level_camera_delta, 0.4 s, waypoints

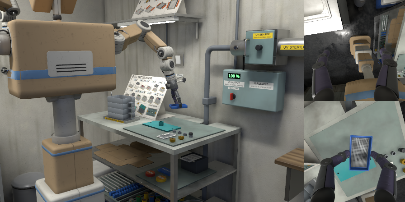R 148 318 1668, 26 96 6, 21 0 -98, 51, tips 0 -19 146, 0 49 146. L -746 60 1551, 0 100 1, 82 0 58, 126, tips 0 75 146, 0 -74 147. Base. Camera 458, 0 18 98, 100 1 0

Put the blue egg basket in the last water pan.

R369449563499541501486t500510497i500484499 L500500500500500500500
